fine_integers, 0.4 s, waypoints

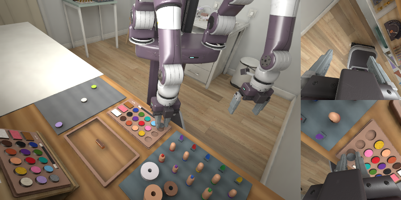R 476 -97 781, -1 0 -100, 20 -98 0, 24. L 429 238 825, 0 0 -100, 0 -100 0, 94. Base. Camera 901 -189 1265, -76 7 -65, 2 100 8
47566,-9720,78137,31248,3180,-133,2436,42927,23780,82496,31409,-2,-25,9400,0,0,0

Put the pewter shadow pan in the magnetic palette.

47593,-9645,76165,31252,3181,-73,31,42929,23767,82499,31414,-1,-16,9400,1,0,-1
